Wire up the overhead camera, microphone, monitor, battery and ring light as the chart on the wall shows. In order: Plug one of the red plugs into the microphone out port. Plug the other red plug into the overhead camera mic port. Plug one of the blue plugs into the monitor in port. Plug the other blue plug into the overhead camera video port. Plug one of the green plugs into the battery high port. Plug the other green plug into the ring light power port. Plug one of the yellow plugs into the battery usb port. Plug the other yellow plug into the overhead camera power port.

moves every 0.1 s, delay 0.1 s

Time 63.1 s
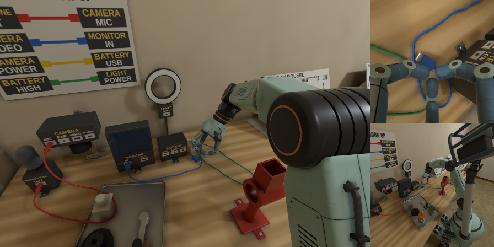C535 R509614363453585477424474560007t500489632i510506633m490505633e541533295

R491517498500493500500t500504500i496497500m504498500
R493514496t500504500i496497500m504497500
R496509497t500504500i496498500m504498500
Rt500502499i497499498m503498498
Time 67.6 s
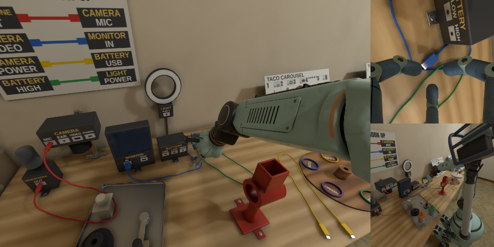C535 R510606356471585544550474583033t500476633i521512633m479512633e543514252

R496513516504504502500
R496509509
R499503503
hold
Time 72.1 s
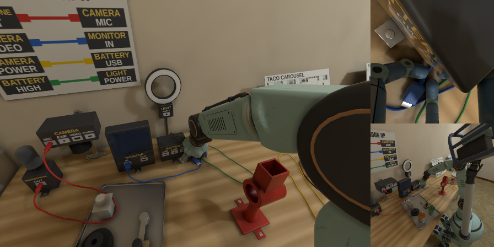C535 R503621369488590542571478567014t500485633i513508633m487507632e537520272

hold
hold
R500503499t500506500i495497500m503498501
R500503497
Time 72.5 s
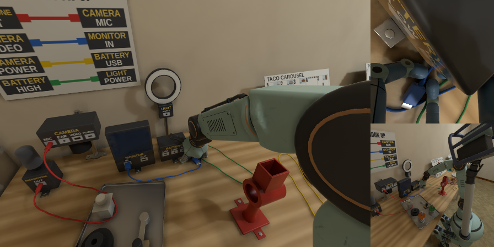C535 R503622368489590542571478567012t500486633i512507633m489507632e537520273

R501503496t500505500i495497500m503497501
R501503497t500505500i495497500m503496501
R501502498t500505500i495497500m503496501
Rt500505499i495497499m503495500
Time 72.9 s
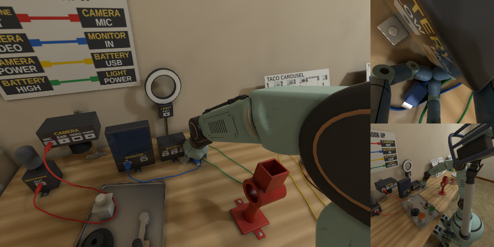C535 R504622367488590542571478567001t500492634i507504634m494507633e537520272

R500502499t500506499i494496498m504494499
R500502499t500502499i493496498m504494499
R500500497t500501498i495497497m505494498
R501497494t500506496i493496494m505494495
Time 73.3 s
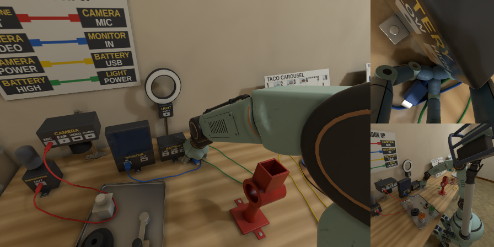C535 R504622367488590542571478567000t500492635i506503636m495505635e537520271

R501493490502500501500t500511493i489494490m509492491
R502490488503500501500t500512492i487493489m511492490
R502487485503500501500t500510493i489494490m509492491
R501487484502500501500t500508494i491495492m507493493
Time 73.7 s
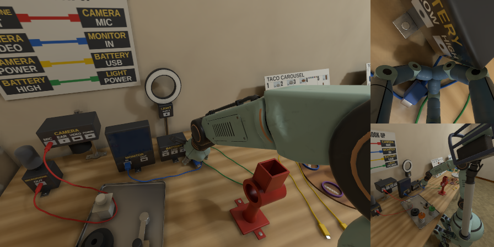C535 R504618362487588545571476566000t500493635i506503635m495506634e540517264

R500491489t500507495i492496493m506494494
hold
R500500500500500500500
Rm506493494
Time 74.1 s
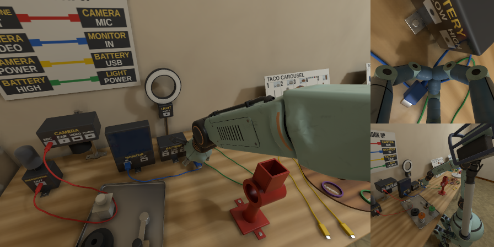C535 R504615359486588546571476566000t500493635i506503635m495506634e541516261

R500499497500501500500t500508495i491495493
R499499487500507500500m507493494
R498499476500513500500m507493493
R498499470500517500500t500508494i491495492
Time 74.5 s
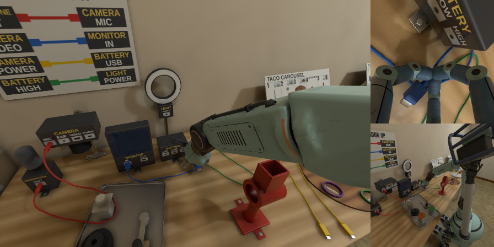C535 R504615354491587548577476559000t500493635i506503635m495506634e543515257

R497500470500518500500i490495492m508492493
R495503473500519500500t500509494i489494491m509491492
R494506476499519500500t500510493i488493490m510491491
R494510481499518500500t500511492i487493489m511490490
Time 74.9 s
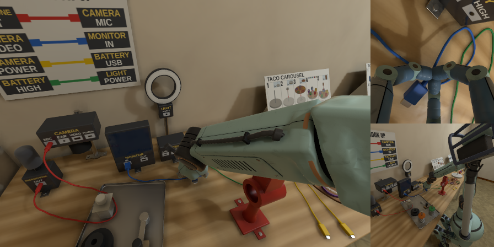C535 R503616342504587548590476535000t500493635i506503635m495506634e545514254

R495512486500516500500i486492488m512490489
R497511492500512500500
R498509496500509500500
R499506499
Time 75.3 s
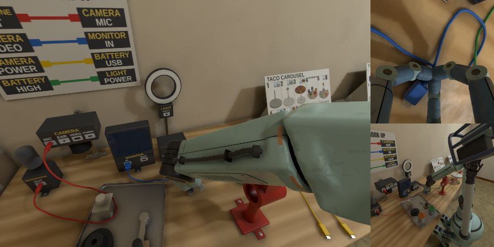C535 R502621337514587547595476517000t500494635i506503635m495506634e542515258

hold
hold
hold
hold
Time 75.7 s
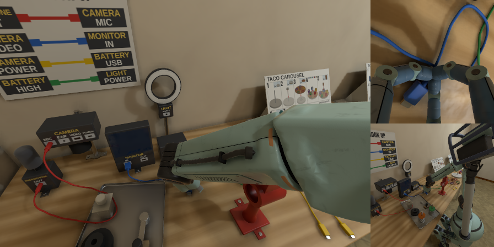C535 R501621337514587547596476516000t500494635i506503635m495506634e542515259

R500500500
Rt500509492i488494489m510491490
Rt500501495i497498493m502496494
Rt500491499i507504497m492501498
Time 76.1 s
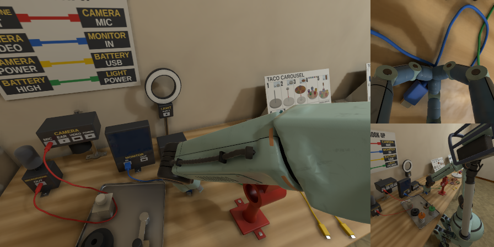C535 R501621337514587547596476516000t500493634i506503635m495506634e542515258

Rt500488500i510506498m489503499
Rt500488501i510507500m488504501
Rt500495500i506504501m494503501
Ri502501501
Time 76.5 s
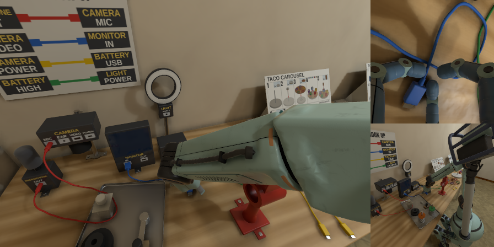C535 R501621337514587547596476516020t500481633i515509632m485509632e542515258

hold
Rt500501500
hold
R500497500
R500491500
R500482500
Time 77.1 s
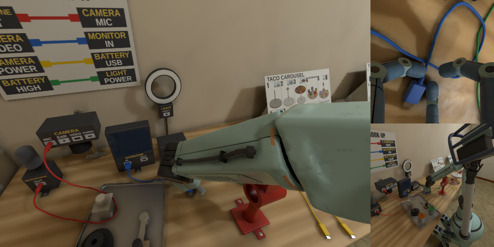C535 R502620337514587547596476516021t500482633i516509633m484509633e543515258

R500471500
R500473500
R500486500
hold
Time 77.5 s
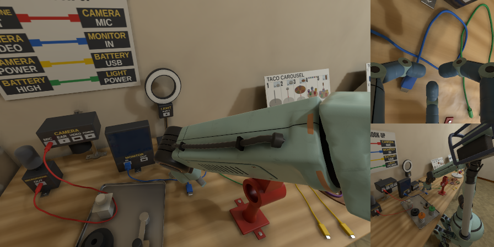C535 R501610337514587547596476517021t500482633i516509633m484509633e546514254

hold
R501494497498495497500
R502487495496490494500
R501488498495486493500
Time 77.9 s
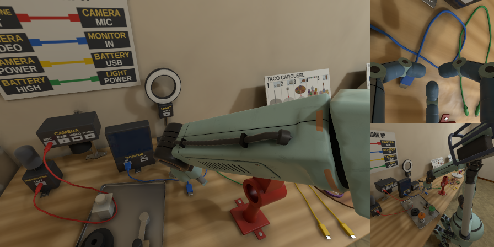C535 R502608336514588546594473522021t500482633i516509633m484509633e547514253

R498492502493483492500
R497494504492481491500
R496495505491479491500
R495494505491476491500
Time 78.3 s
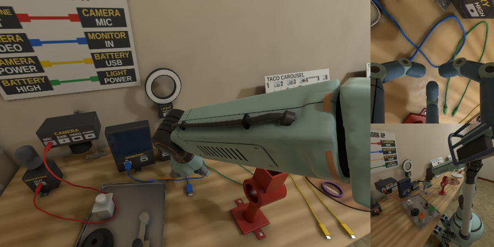C535 R501605337514591540581466549021t500482633i516509633m484509633e547514253

R494495506490475491500
R495495506490474492500
R496496505489473493500
R497496503489473493500
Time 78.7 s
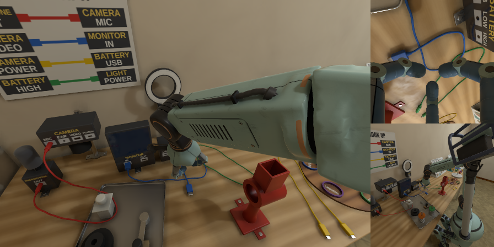C535 R499602339512594531552468579021t500482633i516509633m484509633e544515256

R497497503489473494500
R497498502488473495500
R498498501487472496500
R498498500487471497500
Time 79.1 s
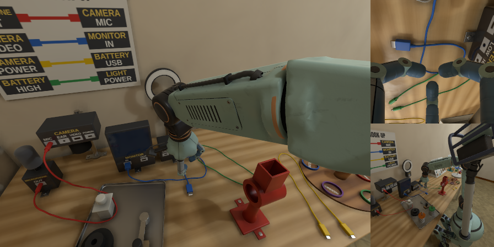C535 R497601340510598518512481597021t500482633i516509633m484509633e541516260

R498498499487471498500
R498499498487472500500
R499499498486471501500
R499499498486471502500
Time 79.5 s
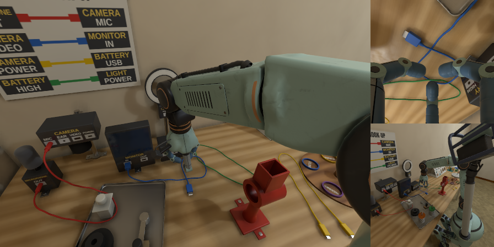C535 R496600339507600502469500595021t500482633i516509633m484509633e538518265

R499499499487471504500
R499499499488470505500
R500498500489470505500
R499498500489470505500
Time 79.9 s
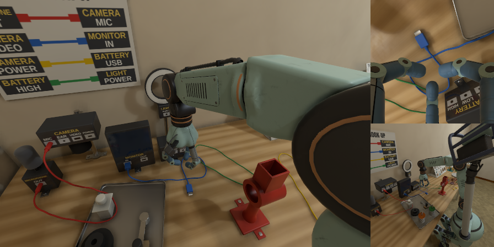C535 R496600338504599484427514567021t500482633i516509633m484509633e534521273

R499499500489471506500
R501499501489471507500
R501499501489471508500
R501500501489471508500
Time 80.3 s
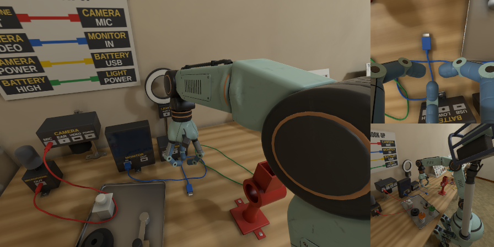C535 R496599337504595469404512526021t500482633i516509633m484509633e531525280

R502500501489471509500
R503500501489473509500
R503500501489474510500
R502502502490476510500
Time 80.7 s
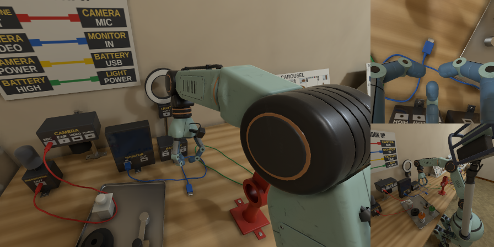C535 R497598337506590456401499483021t500482633i516509633m484509633e529530287

R502503502490477510500
R502504502491479510500
R502506502492482510500
R502512501493485509500
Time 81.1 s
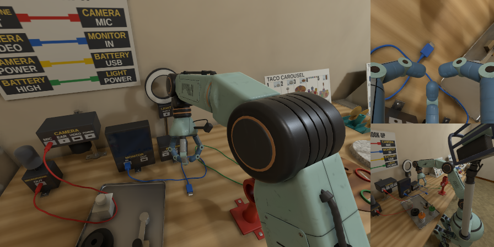C535 R498600338508584447413480455021t500482633i516509633m484509633e527534293

R501518502494488507500
R500523502497494504500
R500524501500499502500
R501516500
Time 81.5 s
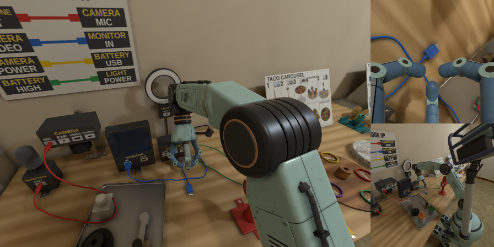C535 R498608338508582443420472447021t500482633i516509633m484509633e526537296

hold
hold
hold
R501505489t500492500i507504500m493504500
R503510478500498500500
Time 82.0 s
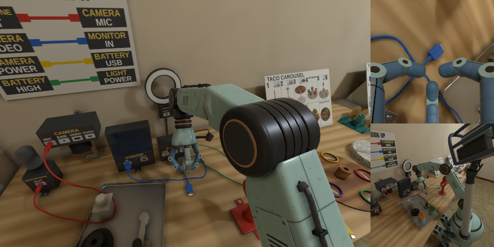C535 R498611338508582444420472447022t500481633i516509633m484510633e526536295

R505511474
R504513476500498500500
R502519486i501501500
R501523495
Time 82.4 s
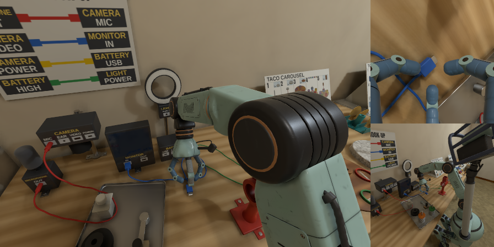C535 R500617328509582444422471445037t500474633i523513633m477513633e527532290

R500516500
hold
Rt500498501
hold
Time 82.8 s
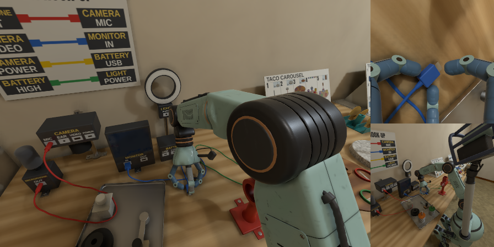C535 R500621328510583445421473445036t500475632i523513633m478514632e527533291

Rt500498501
R499503504t500497502m498499501
R498501507
R498500510
R499501509m498499501
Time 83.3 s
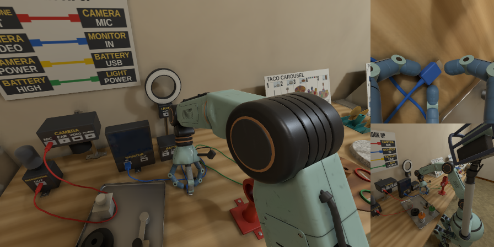C535 R500620329510583445421473445037t500474633i523513633m477513632e526534292

R499504506t500498501
R499506503m499500501
hold
R500506501t500497501
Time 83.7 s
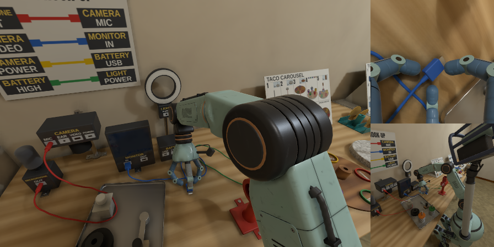C535 R500621331510583444421473445036t500474633i523513633m477513632e526535294

R500506501499499501500
hold
Rt500503501i495497500m503497501
R499505501t500504501
R499504501t500504501m503497501
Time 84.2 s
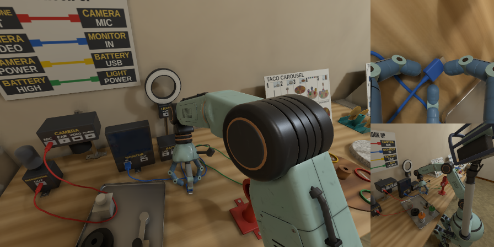C535 R500621331510583445421473445032t500476632i521512633m480513633e526535293

Rt500504500i495497500m504497500
Rt500504500i495497500m504497500
Rt500504500i495497500m504497500
R499503499t500504500i495497500m504497500
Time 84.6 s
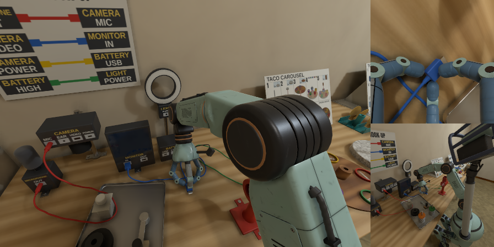C535 R500621332510583445421473445020t500481633i514508633m485510633e526535293

Rt500504500i495497500m504497500
Rt500504500i495497500m505497500
Rt500500499i498499499m501499499
Rt500504498i494497496m506496496
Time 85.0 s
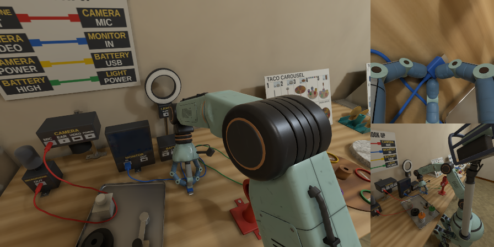C535 R500621332510583444421472445014t500483633i511506634m487508634e526535294

hold
Rm506496496
Rt500504498
hold
R500498499
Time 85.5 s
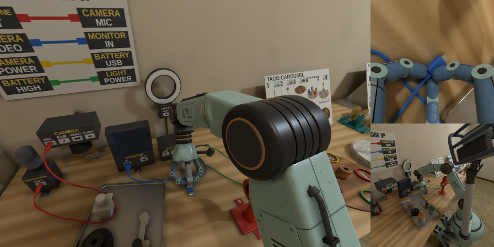C535 R500621331510582444422472445011t500484633i508505631m488508633e526535294

R500494499
R500488500t500503499i498499499m504498498
R500482500t500502499i497498499m503498498
R500476500t500503502i499499503m502499502
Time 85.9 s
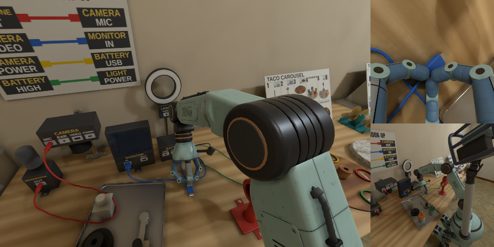C535 R500618331510582444422472445003t500487631i506503630m492504630e526534293

R500475500t500503502i499500503
R500484500t500503502i498499502m503499502
R500494500t500505500m504498500
Rt500506499
